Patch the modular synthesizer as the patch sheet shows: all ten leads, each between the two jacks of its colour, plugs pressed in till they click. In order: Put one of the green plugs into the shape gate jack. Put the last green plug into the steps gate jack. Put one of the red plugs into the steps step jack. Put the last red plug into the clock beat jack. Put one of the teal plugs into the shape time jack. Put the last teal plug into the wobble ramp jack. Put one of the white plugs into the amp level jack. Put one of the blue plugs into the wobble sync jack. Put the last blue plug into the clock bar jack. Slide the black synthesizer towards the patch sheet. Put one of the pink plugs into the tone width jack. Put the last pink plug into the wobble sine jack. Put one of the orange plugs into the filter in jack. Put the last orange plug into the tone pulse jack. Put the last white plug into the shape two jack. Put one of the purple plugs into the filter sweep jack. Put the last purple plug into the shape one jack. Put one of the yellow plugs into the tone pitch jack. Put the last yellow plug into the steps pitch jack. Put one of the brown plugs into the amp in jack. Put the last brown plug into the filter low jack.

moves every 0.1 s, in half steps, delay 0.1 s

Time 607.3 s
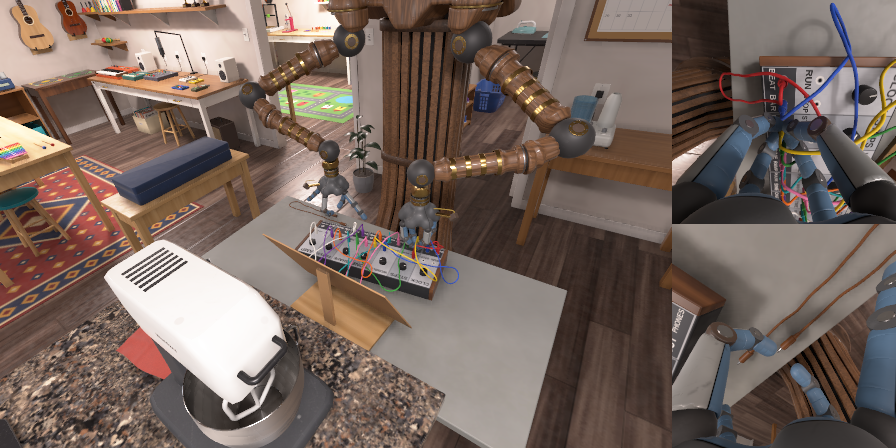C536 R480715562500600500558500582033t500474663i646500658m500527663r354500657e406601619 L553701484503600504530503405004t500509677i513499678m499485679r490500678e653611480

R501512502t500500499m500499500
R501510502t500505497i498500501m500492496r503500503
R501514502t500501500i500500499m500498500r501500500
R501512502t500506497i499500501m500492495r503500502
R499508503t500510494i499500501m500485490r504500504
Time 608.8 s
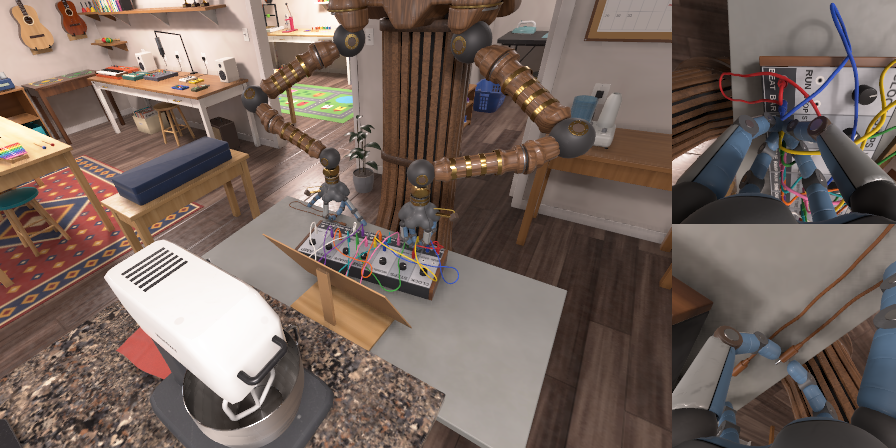C536 R480720562500600500557500582016t500482663i646500657m500518663r358500661e407603618 L553701484503600504530503405004t500509677i513499678m499485679r490500678e653611480

Rt500505500m500495500
Rt500505500m500495500
Rt500505500m500494500
Rt500501499i499500501m500497498
Rt500502497i495500504m500494495r499500499
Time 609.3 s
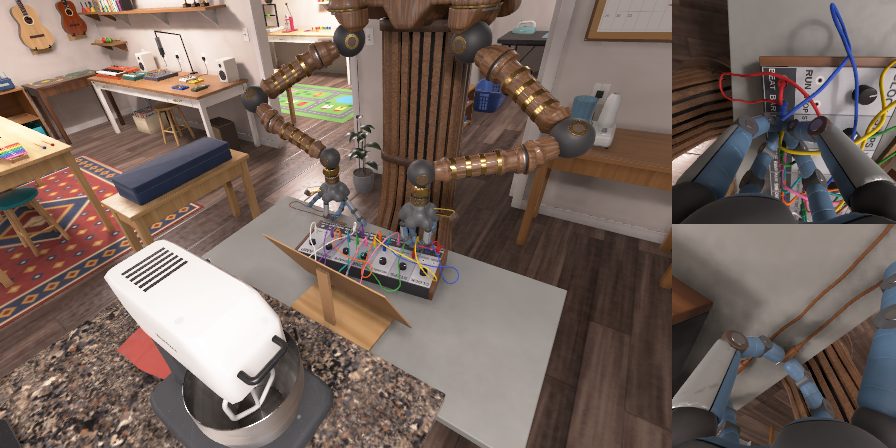C536 R480720562500600500557500582006t500488664i646500657m500514665r358500661e407603618 L553701484503600504530503405004t500509677i513499678m499485679r490500678e653611480

Rt500504495i492500506m500491492r504500503
Ri492500506m500492493r507500506
Rt500506496i492500506r507500506
Rt500504498i492500506m500494496r505500504
Rm500495497r502500502
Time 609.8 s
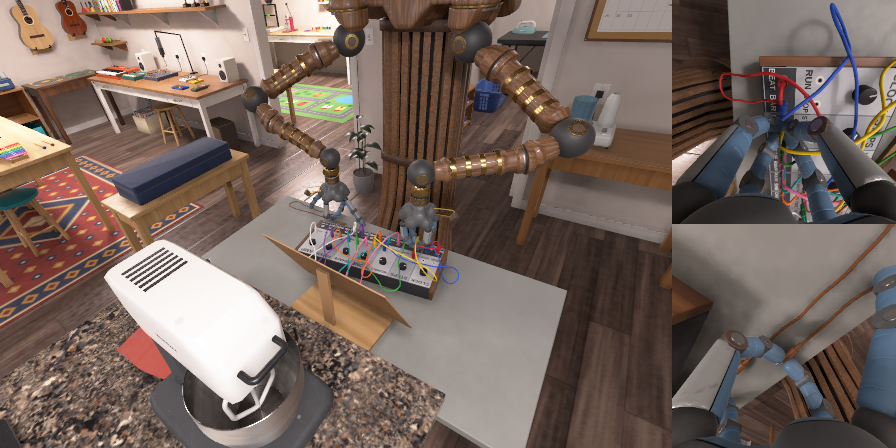C536 R480720562500600500557500582005t500488662i638500663m500512662r365500667e407603618 L553701484503600504530503405004t500509677i513499678m499485679r490500678e653611480

Ri493500505
Ri492500505m500494496
Rt500504497i493500505m500493495r499500499
R501498502t500505497i495500504m500492495r497500498
R501496502t500505496i497500502m500491494r496500497
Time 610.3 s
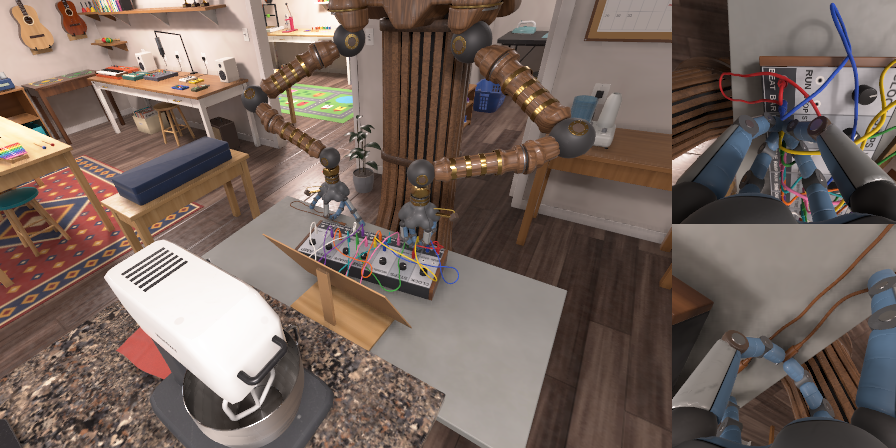C536 R480720562500600500557500582005t500488663i635500666m500513663r365500667e406603618 L553701484503600504530503405004t500509677i513499678m499485679r490500678e653611480

R500490500500502500500t500506496i499500501
R498484501499504498500t500507495m500490492r496500497
R497476504498508496500m500489492
R496470504498512496500t500507494m500488491
R493464504498516496500
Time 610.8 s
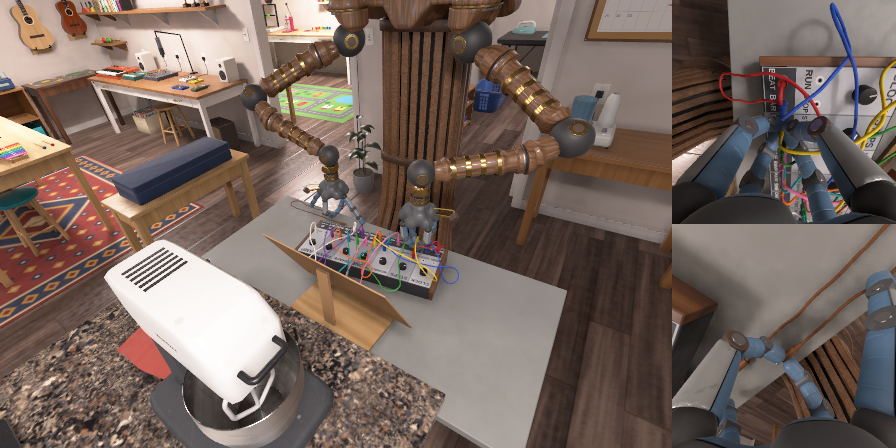C536 R480716562502600500561499579004t500488663i634500667m500512663r361500664e405601621 L553701484503600504530503405004t500509677i513499678m499485679r490500678e653611480

R490458503499518494500t500508494m500486490
R488450504498522492500e489484546
R485446505498526492500t500509493i499500501m500485489e489484555
R485440505499530489500t500510492i498500501m500484488r501500500
R483434506501534488500t500511492m500483487
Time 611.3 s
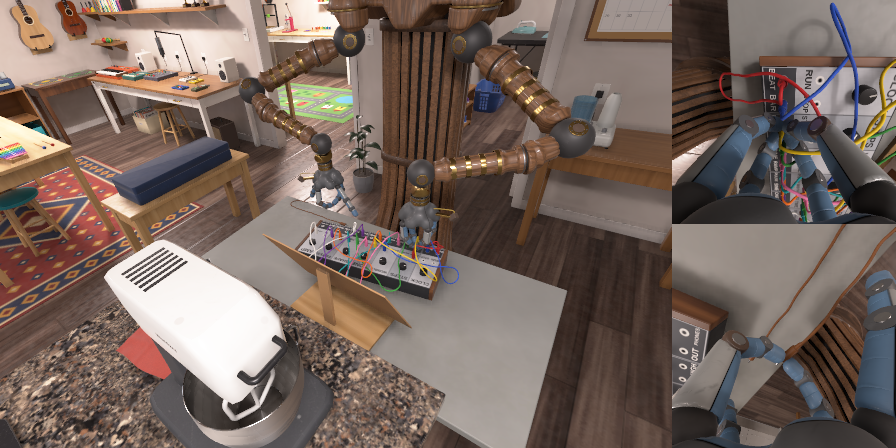C536 R477703562508600497576496564004t500488663i634500667m500512663r361500664e402596635 L553701484503600504530503405004t500509677i513499678m499485679r490500678e653610480

R479428506500536487500
R477422507501540484500t500512491i499500501m500482486r505500504
R472418507503544483500t500512490i499500501m500481484r507500505
R470416508503548483500
R469414509505550482500t500513489i498500501m500480483r503500502
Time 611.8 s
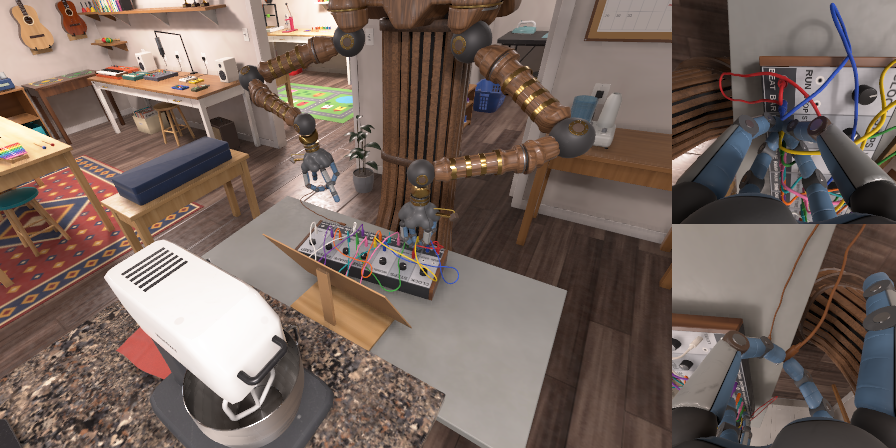C536 R470681564520598493594483530004t500489663i632500669m500512663r367500668e401588656 L553701484503600504530503405004t500509677i513499678m499485679r490500678e653610480

R466414508505550479500i498500501m500479482r503500501
R463416507507550479500
R462418508509550478500t500514488i498500501m500478481r503500501
R459420507509548478500m500477480r501500501
R454420507510548475500t500515487i498500501m500477479r501500501
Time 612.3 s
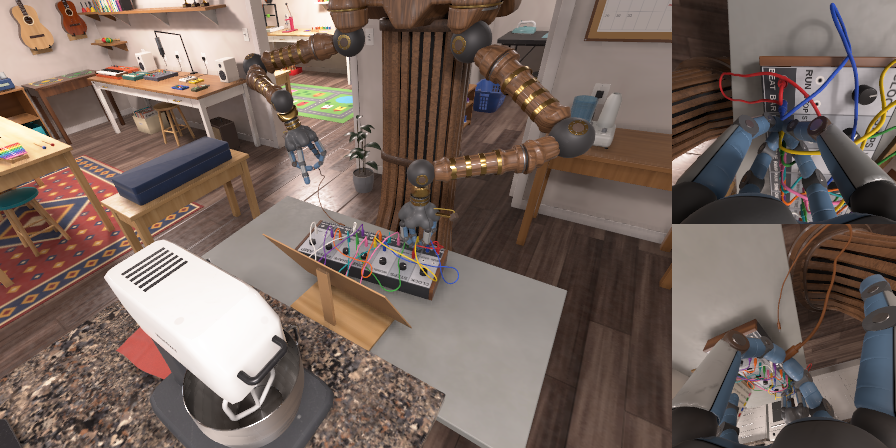C536 R461658565533593486592465482004t500489663i629500670m500512663r372500670e404581675 L553701484503600504530503405004t500509677i513499678m499485679r490500678e653610480

R452422506512548474500
R450426507514548475500t500516486i498500501m500475478r502500501e510472538
R445432505514546475500e508470530
R441436503516544474500t500517485i498500501m500474476r502500501
R437440504517544471500
